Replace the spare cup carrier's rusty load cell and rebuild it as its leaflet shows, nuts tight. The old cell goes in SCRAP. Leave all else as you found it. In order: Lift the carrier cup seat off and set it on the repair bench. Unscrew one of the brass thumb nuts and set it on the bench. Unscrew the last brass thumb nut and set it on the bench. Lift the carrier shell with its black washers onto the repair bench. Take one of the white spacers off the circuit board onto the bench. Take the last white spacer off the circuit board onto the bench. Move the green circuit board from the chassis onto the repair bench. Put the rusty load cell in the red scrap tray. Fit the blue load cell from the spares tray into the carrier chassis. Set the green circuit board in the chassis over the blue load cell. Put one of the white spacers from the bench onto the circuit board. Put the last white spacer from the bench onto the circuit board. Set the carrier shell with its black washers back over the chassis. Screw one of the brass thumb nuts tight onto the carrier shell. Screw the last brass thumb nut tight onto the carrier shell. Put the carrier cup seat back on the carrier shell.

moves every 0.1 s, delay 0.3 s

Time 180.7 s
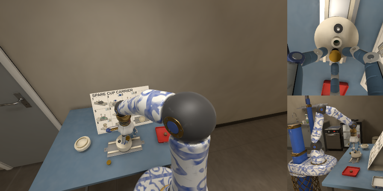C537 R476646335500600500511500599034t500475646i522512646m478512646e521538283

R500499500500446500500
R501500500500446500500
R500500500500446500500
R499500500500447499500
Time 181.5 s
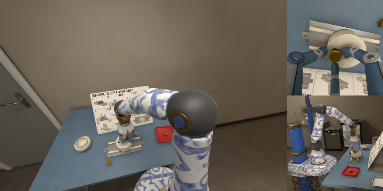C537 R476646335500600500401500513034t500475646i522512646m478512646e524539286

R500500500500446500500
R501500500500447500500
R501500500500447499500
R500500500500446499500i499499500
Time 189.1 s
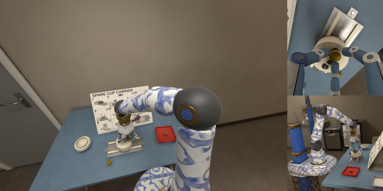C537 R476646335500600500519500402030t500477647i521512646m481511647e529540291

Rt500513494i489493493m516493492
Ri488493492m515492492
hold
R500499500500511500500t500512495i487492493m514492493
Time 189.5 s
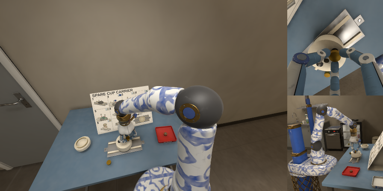C537 R476646335500600500547500412022t500481647i516509647m483509647e531540292

R500499500500533500500m515492493
R500499500500548500500t500513494
R501500500500553500500t500514493i484491491m516490491
R501500500500554500500t500516492i482490489m517488489
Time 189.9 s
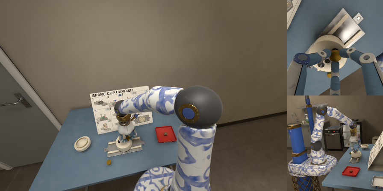C537 R476646335500600500534500406020t500482646i516509646m484509646e530540292

R501499500500554500500i481490489m518488489
R500499500500553500500
R500499500500554500500
R500499499500554500500
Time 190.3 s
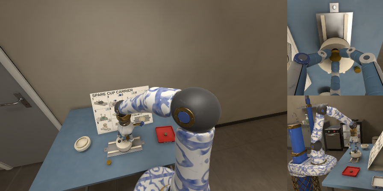C537 R476646335500600500455500411020t500483646i516509646m485509647e527539289

R500499499500554500500
R500499500500553500500
R500499500500554500500
R500499500500554501500
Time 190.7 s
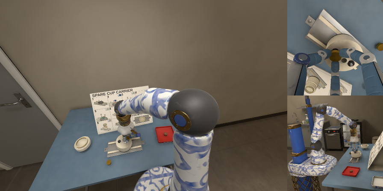C537 R476646335500600500404500473020t500483646i516509646m485509647e525539287

R500499500500554501500
R500499500500553500500
R500499500500553500500
R500499500500554500500m517487489
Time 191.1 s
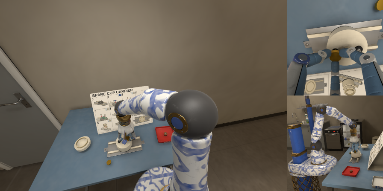C537 R476646335500600500415500553020t500483646i516509646m485509647e524539285

R500499500500554501500
R500499500500554501500
R500499500500554500500
R500499500500554500500
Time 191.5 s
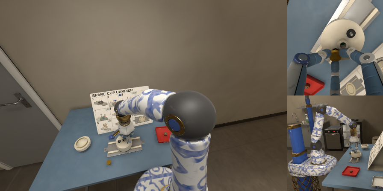C537 R476646335500600500481500598020t500482646i516508646m485509647e522539284

R500499500500554500500
R500499500500554500500
R500499500500554500500
R500499500500554501500
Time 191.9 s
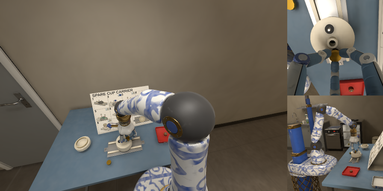C537 R476646335500600500560500580020t500482646i516509646m485509647e521539283

R500499500501553500500
R500499500500553500500t500509497i489494495m510493495
R500499500500553500500t500501500i499499500m501499500
R500499500500543500500t500499500i501500500m499500500
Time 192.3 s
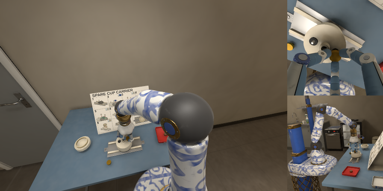C537 R476646335500600500600500508020t500482646i516509646m484508647e520539283

R500500500500522500500t500499499i501501499m499500499
Rt500498499i501501499m498501499
Rt500498500i502502500m498501500
Rt500495500i504503500m495503500
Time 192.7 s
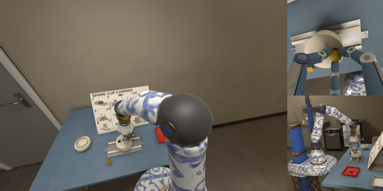C537 R476646335500600500582500443023t500481647i518509647m483510647e519538282

hold
R500500500500489500500i502502500m497502500
R500500500500467500500
R501500500500451500500t500499500
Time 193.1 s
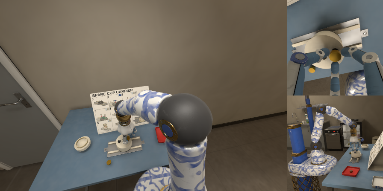C537 R476646335500600500581500442030t500477647i520511646m480512647e519538282

R501499500500445500500
R500499500500444500500
R499500500500444500500
R500500500500444500500
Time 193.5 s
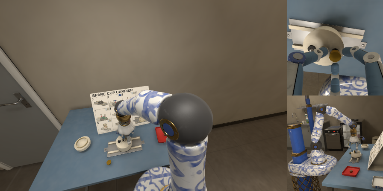C537 R476646335500600500600500493034t500475646i521512646m478513647e519539282

R501500500500445500500
R500500500500445500500
R500500500500445500500
R500499500500444500500
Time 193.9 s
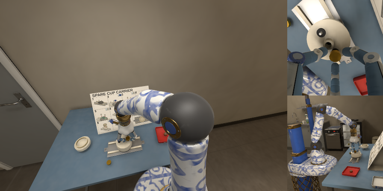C537 R476646335500600500570500571035t500474646i521513646m478513647e520539283

R500499500500444500500
R500500500500445500500
R500500500500445500500
R500500500500444500500
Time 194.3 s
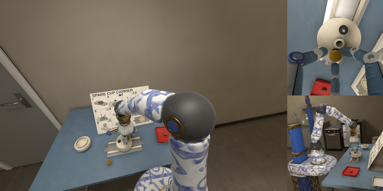C537 R476646335500600500492500600035t500474646i521513646m478513647e521539284

R500500500500445500500
R500500500500445499500e506501505
R501499500500444499500
R500499500500445500500
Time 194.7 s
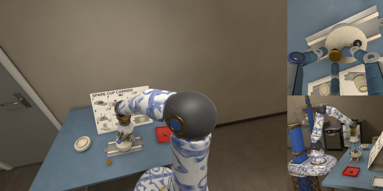C537 R476646335500600500420500560035t500474646i521513646m478513647e523539285

R500500500500444500500
R500500500500445500500
R500500500500445500500
R500500500500444500500
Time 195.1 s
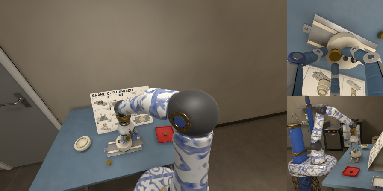C537 R476645335500600500402500478035t500474646i521513646m478513647e525539286

R500500500500444500500
R501500500500445500500
R501500500500445500500
R500500500500445500500t500505500i497498500m504497500
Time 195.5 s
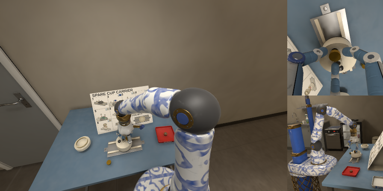C537 R476646335500600500453500412035t500474646i521513646m478513647e527539288

R500499500501445500500t500510500i492495500m509494500
R500499500501456500500t500502500i498499500m503498499
R500500500500478500500t500506498i491495497m509495496
Rt500511494i486492492m515492491
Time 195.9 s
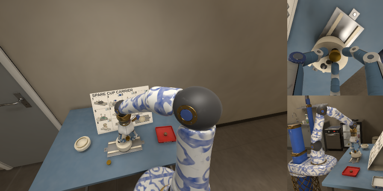C537 R476646335500600500536500407031t500477647i520512646m480512647e529540290

Rt500515493i482489490m519490490
R500499500500500500500
hold
hold
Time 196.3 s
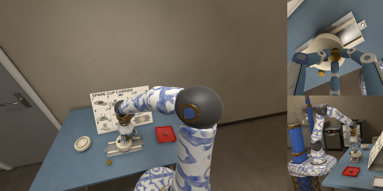C537 R476646335500600500562500421020t500482646i516509645m484508645e530540292

R500500500500523500500m517491490
R500500500500546500500
R501500500500552500500
R501500500500553500500
